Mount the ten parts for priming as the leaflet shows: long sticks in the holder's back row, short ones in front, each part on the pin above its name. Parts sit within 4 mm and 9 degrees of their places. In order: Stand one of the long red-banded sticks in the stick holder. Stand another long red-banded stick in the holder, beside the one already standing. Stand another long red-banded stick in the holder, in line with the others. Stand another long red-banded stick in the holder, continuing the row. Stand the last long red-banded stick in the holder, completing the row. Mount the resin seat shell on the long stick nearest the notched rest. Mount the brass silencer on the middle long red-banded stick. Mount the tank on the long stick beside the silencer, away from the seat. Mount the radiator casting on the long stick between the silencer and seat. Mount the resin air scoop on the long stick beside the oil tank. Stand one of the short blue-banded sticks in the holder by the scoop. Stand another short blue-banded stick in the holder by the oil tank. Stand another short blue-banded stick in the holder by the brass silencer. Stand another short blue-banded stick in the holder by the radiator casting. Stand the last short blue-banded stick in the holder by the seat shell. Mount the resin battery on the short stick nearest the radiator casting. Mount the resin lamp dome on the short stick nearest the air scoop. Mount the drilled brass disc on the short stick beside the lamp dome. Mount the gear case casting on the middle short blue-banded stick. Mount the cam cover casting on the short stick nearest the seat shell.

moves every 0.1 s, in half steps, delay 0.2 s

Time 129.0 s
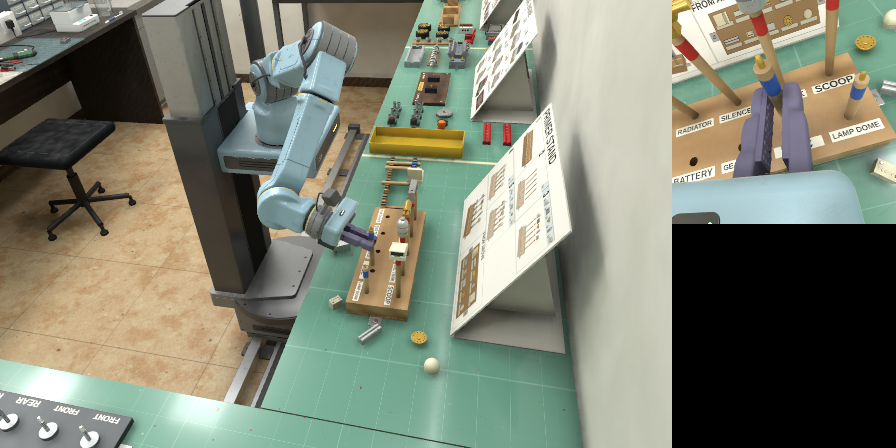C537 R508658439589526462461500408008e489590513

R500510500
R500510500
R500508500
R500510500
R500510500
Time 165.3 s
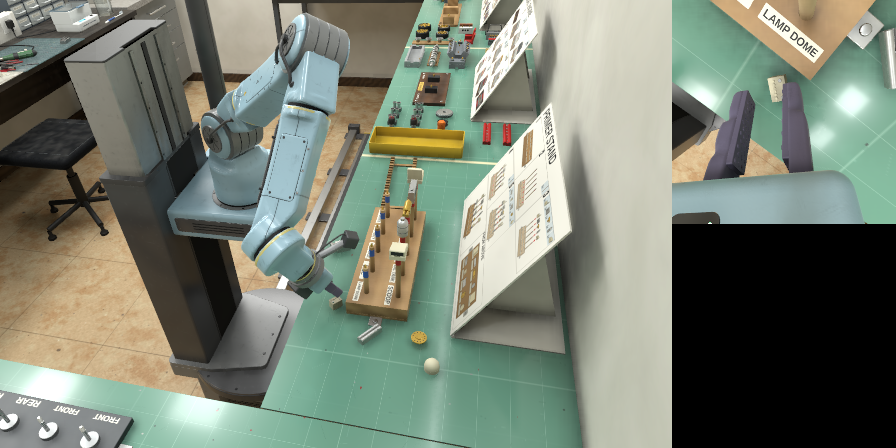C537 R489673424544585530557500418024e486572464

hold
R500514500
R497528500
R498532499
R500532500
R502524501
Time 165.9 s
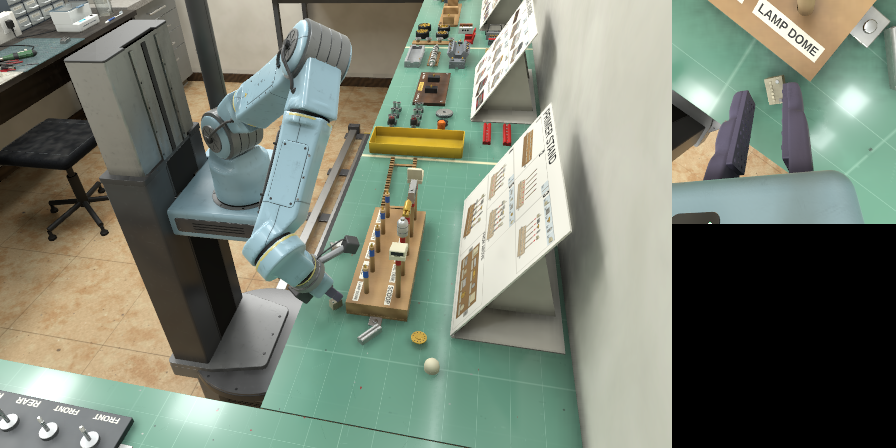C537 R489675423544585530557499418024e487575462

R499514502
R498506499500502500500
hold
R500500500
hold
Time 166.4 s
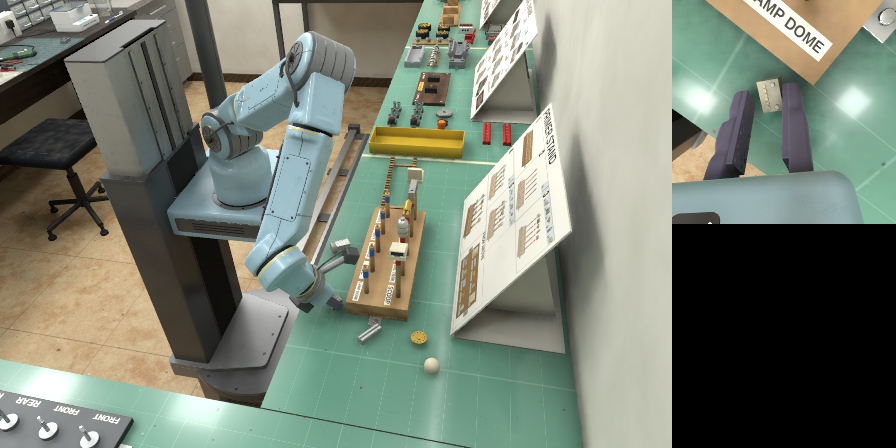C537 R489681423544585530557500418024e488579460

hold
hold
R499500502500500500476
hold
R499500502
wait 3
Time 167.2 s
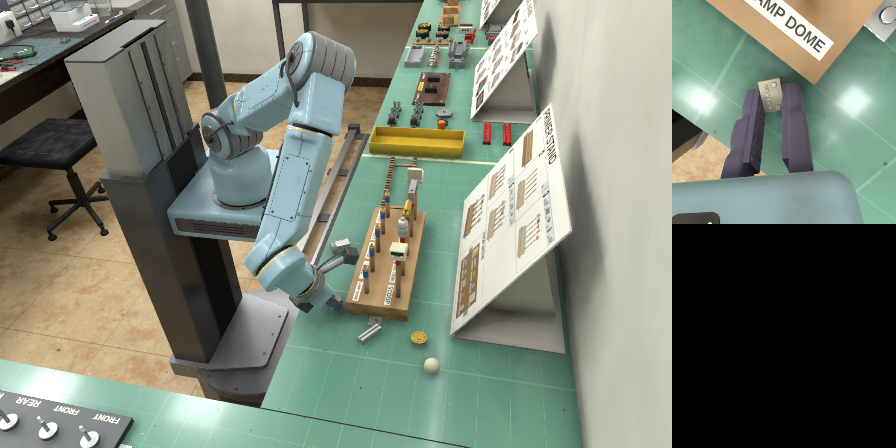C537 R489681424544585530556500417015e488578460

hold
hold
R500484500
R501468506500496500500
R500448530500488500500
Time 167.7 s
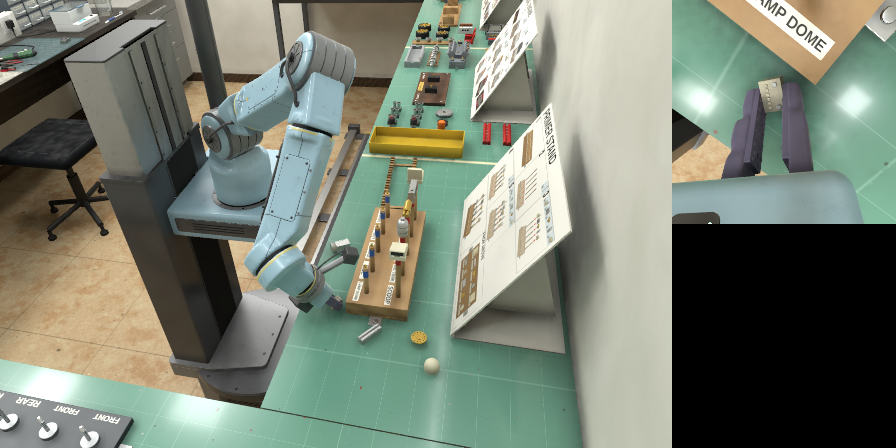C537 R489681424544585530556500417014e488578460

R503434557502478501500
R511430580500468500500e491434573
R523434594500460500500
R538438600502454501500
R549442598502452501500
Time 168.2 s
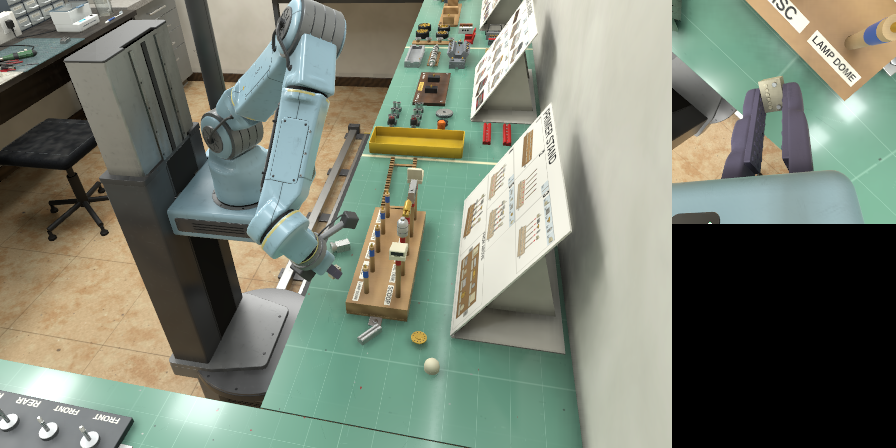C537 R490667435539585535568499427014e485565472

R563448593502452501500
R573456586500454500500
R575472570501462498500
R569486555503472500500
R547504537500482500500
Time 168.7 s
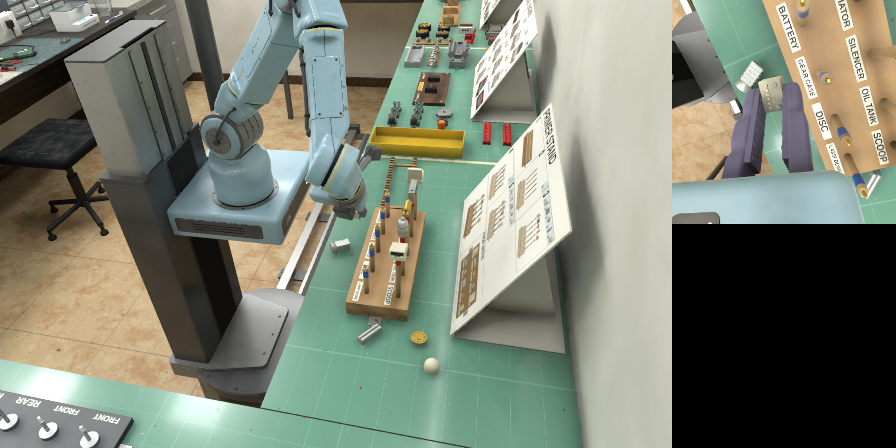C537 R504652461519585548593500463014e483552494

R524516518500492500500
R506512505
hold
R500500500
hold
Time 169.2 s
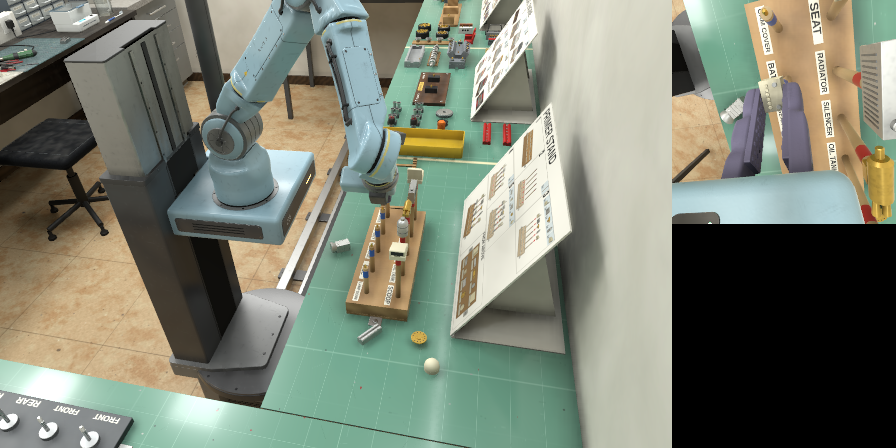C537 R515652469512585551597500477014e487554498

hold
R500504500
R500508500
R500510500
R500510500
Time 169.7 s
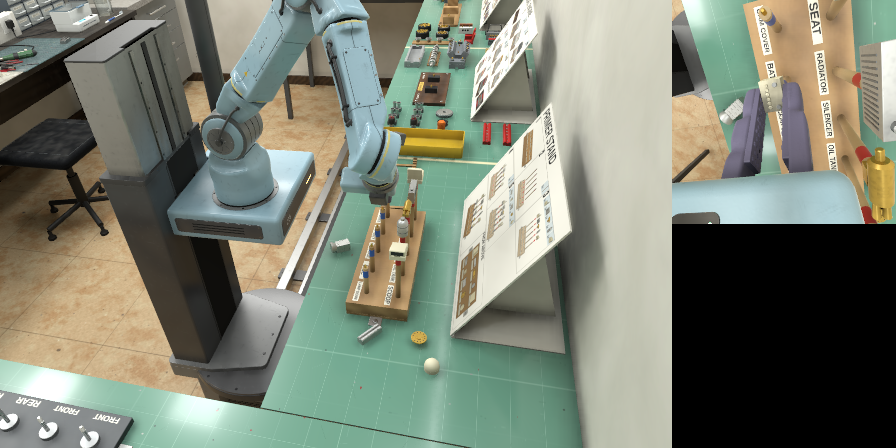C537 R515653469512585551597500477014e487554498

R500510500
R500508500
R500508500
R500508500
R500508500
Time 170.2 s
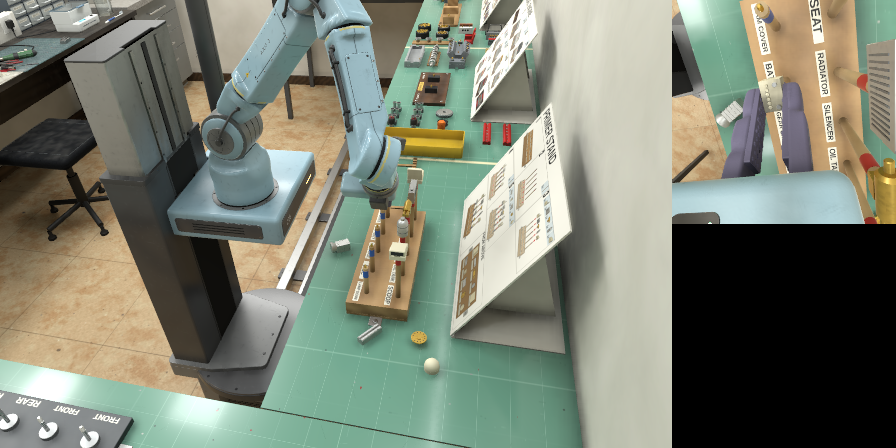C537 R515656469512585551597500477014e488555498

R500508500
R500506500
hold
hold
R500500500500500500520
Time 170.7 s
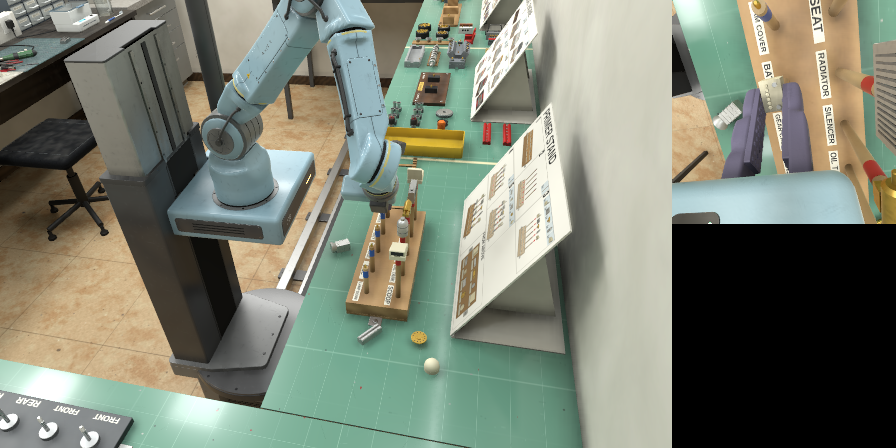C537 R515657469512585551597500477014e489556497

hold
hold
hold
hold
hold
hold
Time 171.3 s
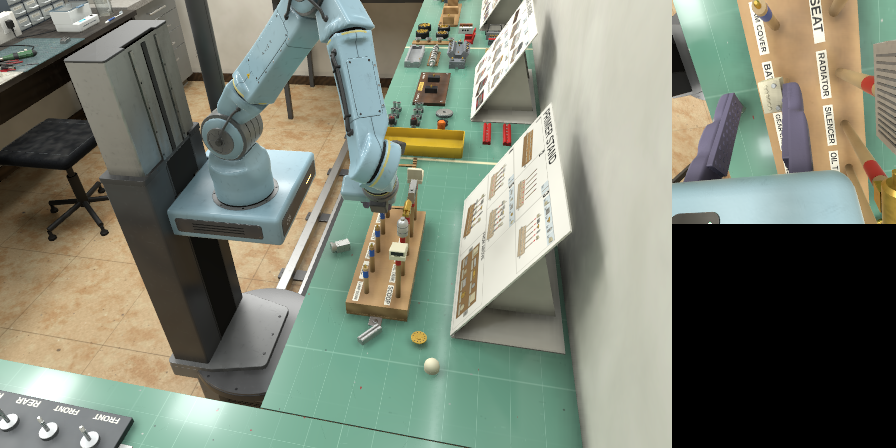C537 R515657469512585551597500477034e489556497

R501498498
hold
R504494498
R504490498
R503482500498498499500
R501470496497496500500
R502456484497488500500e487488508
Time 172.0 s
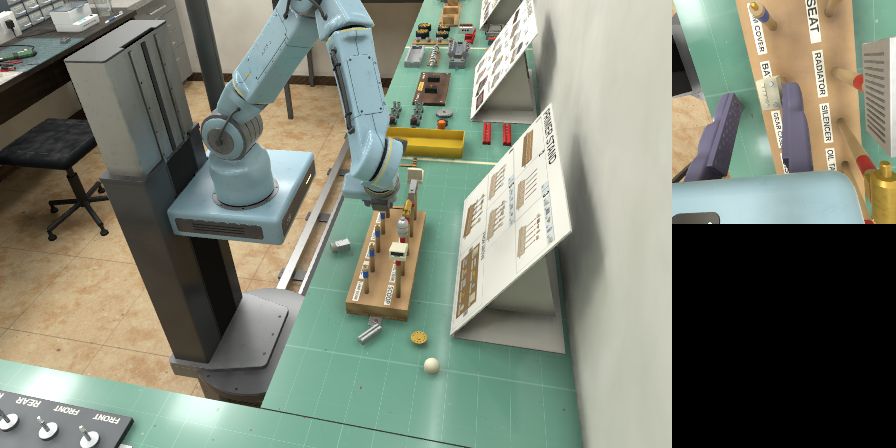C537 R516656469512585551597500477034e489556497

R504446468494480501500
R507442453492472501500
R507444443490466500500
R508450432488458499500
R510458423486454499500
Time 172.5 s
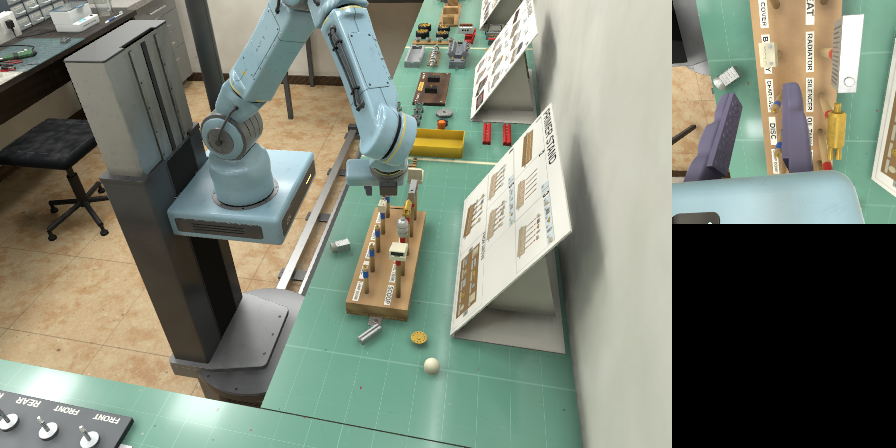C537 R517642461503588547600500495034e485553498

R512472409484448498500
R515484399484442495500
R517504389483436493500
R517524386481430489500
R518546391483430485500
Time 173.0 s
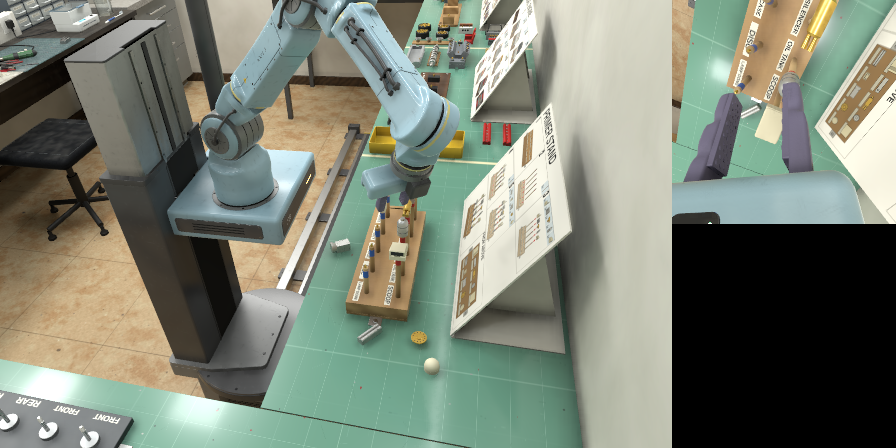C537 R520633436485594531590500543034e487558487

R519558400485432484500
R517568409487434483500
R516576417490438483500
R516584427491442481500
R515592432493444482500
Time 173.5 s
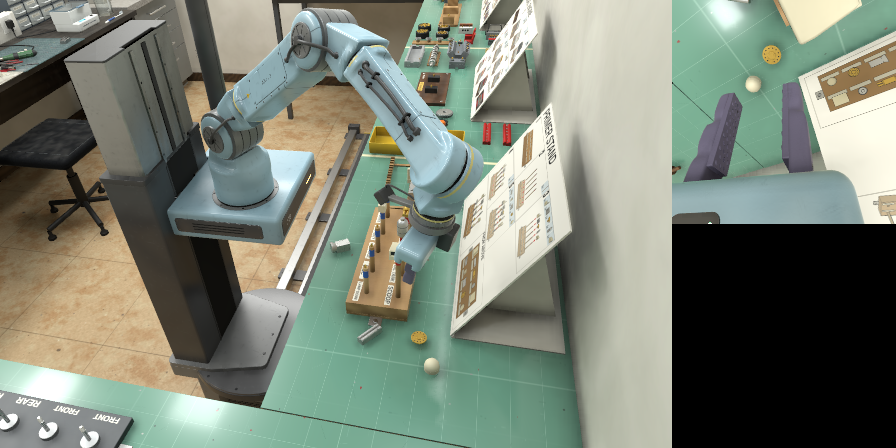C537 R525647408486599508545500589034e490571471

R513598438495450484500
R512596449496458485500e499560450
R508574469498472489500
R504546488499486494500
R501524498500494497500
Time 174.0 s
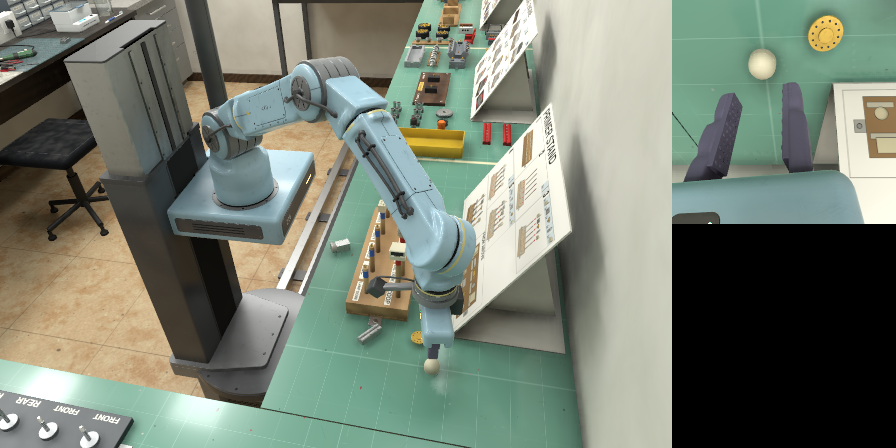C537 R529671392498600500501500600034e490586456

hold
hold
hold
R498512499
R498524499
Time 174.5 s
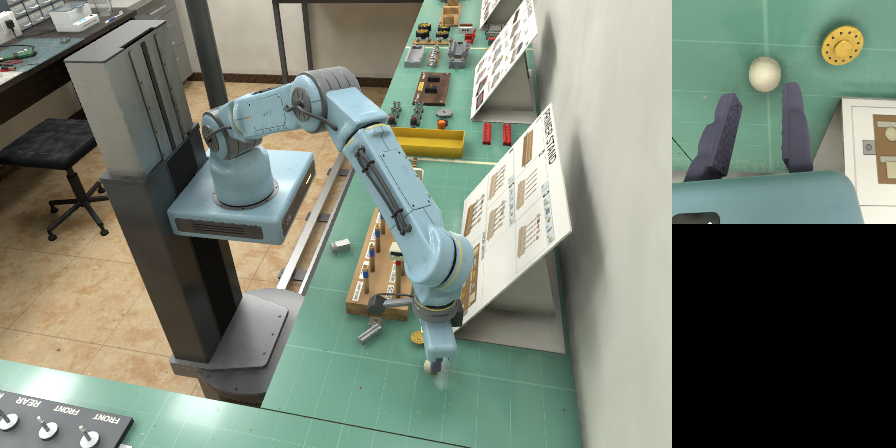C537 R529676391500600500496500600034e489589453

R498530499
R500526500
R501518498
R500512500
R500506500
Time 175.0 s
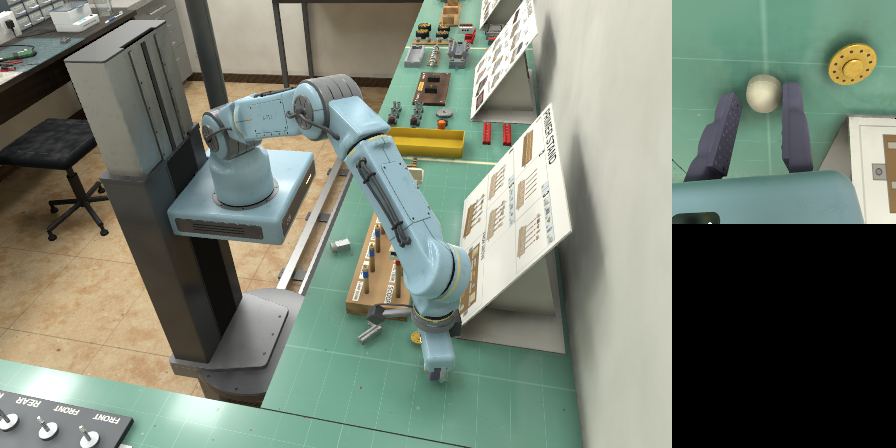C537 R529682391500600500496500600034e490592452

hold
hold
hold
R498500499500500500466
R500500497
hold
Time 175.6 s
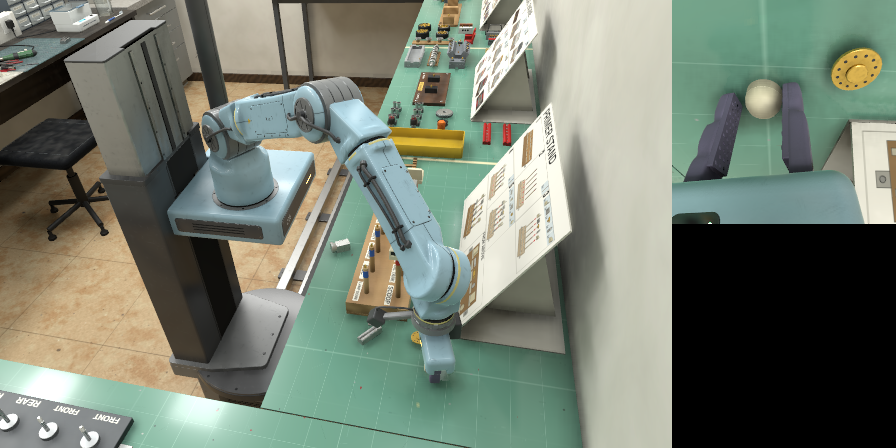C537 R529683391500600500496500600034e490593452

hold
hold
hold
hold
R500486500
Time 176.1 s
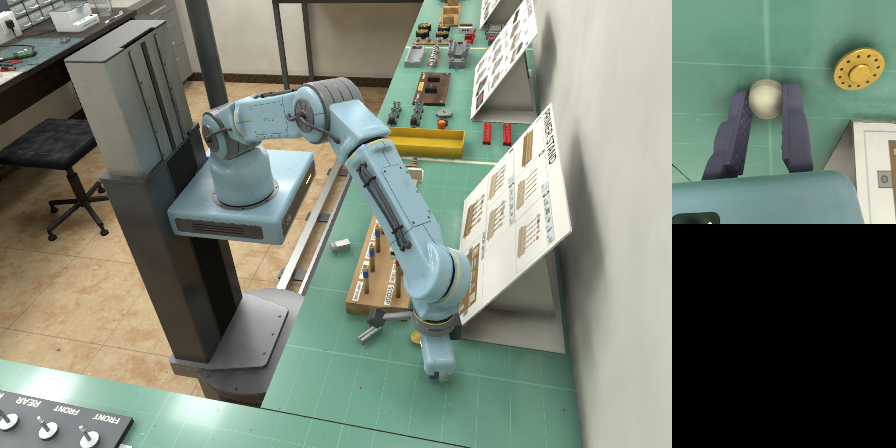C537 R529683390500600499497501600024e490593451

R499468502
R490438507
R480416517
R466406530
R455408541502504501500
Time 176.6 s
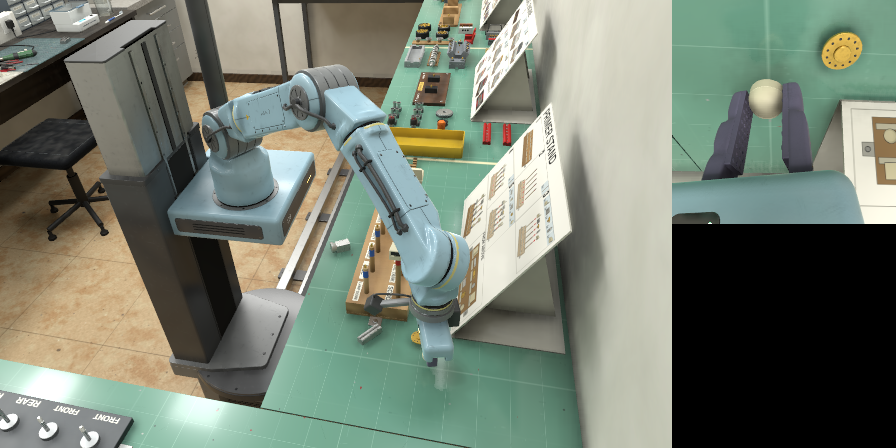C537 R527673391500600499497501600024e489588453

R447412553502518501500
R445424559500534500500
R446438567500548500500
R448452574502556501500
R456472580502558501500
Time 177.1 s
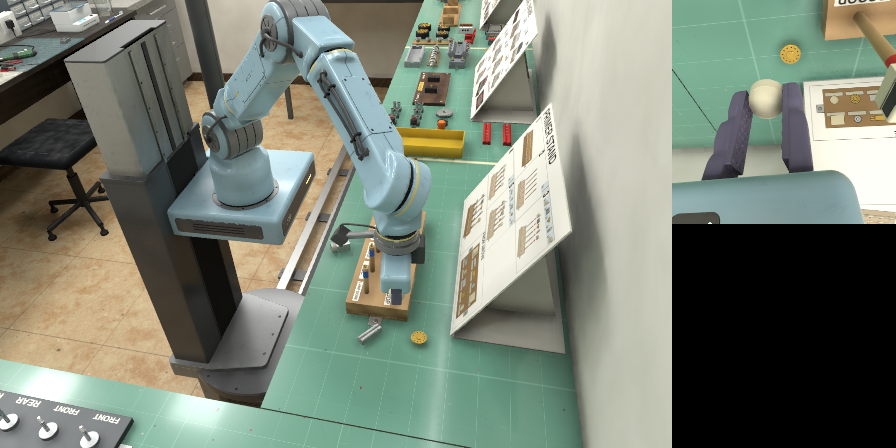C537 R514650405501600499515501599024e479564467

R465494581502556501500
R482522571502550501500
R495544554502540501500
R502544531499526502500
R502532514500514500500
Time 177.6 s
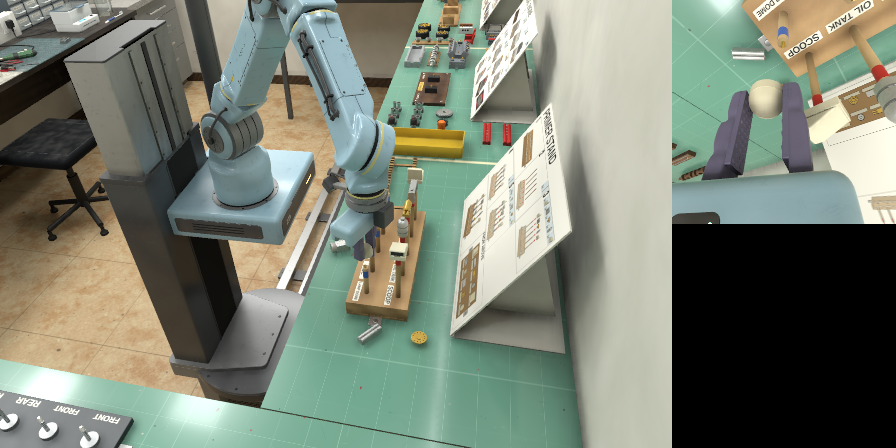C537 R505648425501600500561500579024e474551484

R502516504
R500506500
hold
hold
R500508500
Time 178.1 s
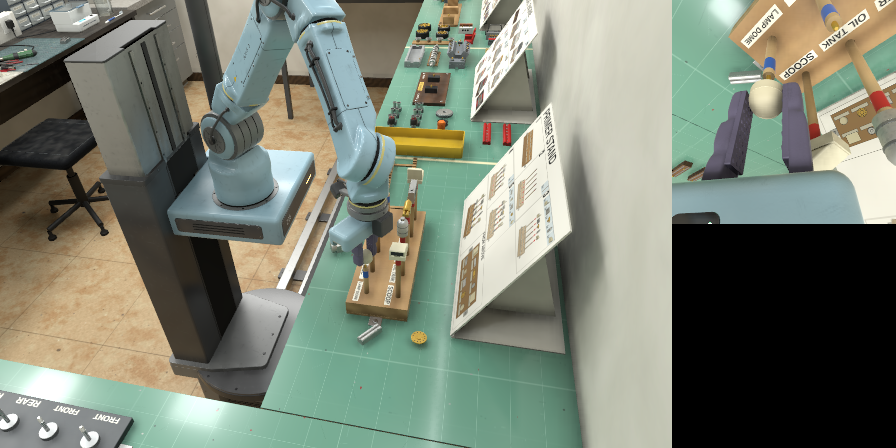C537 R505654428500600500568500573024e476552485

R500516500
R500518500
R500516500
R500514500
R499510502
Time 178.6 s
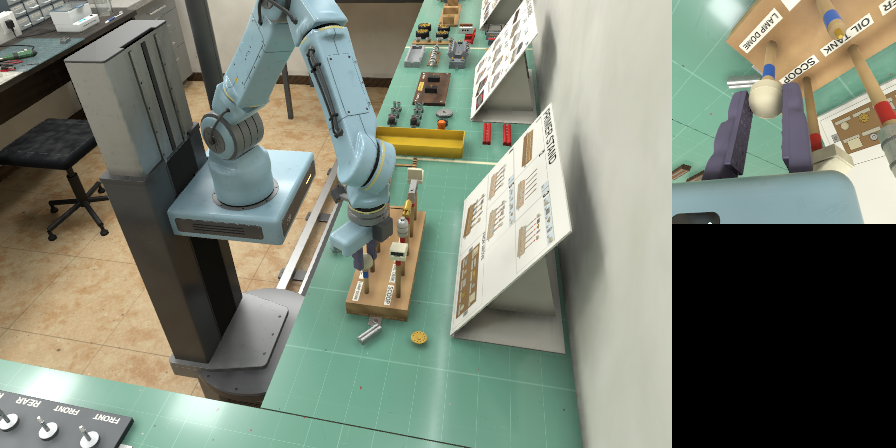C537 R505657428500600500568500573024e477553484

R499506502
hold
hold
R500500500500500500512
hold
hold
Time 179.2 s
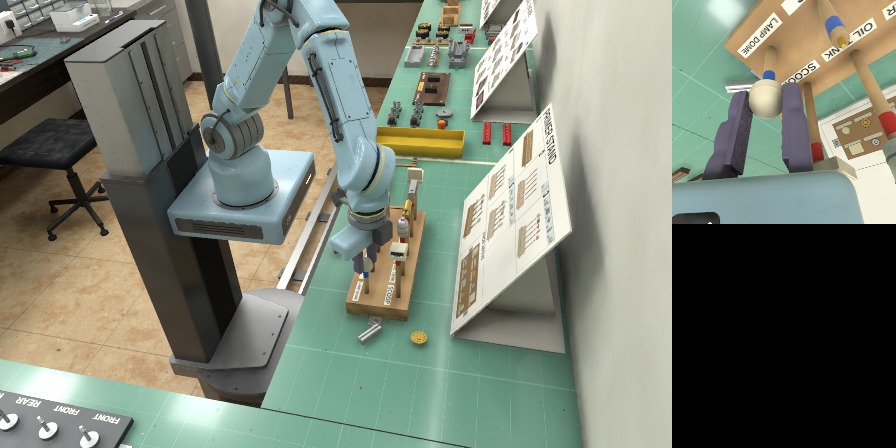C537 R505659428500600500568500573024e478554483

hold
hold
R500498500
R502496501
R503492502
R503484502
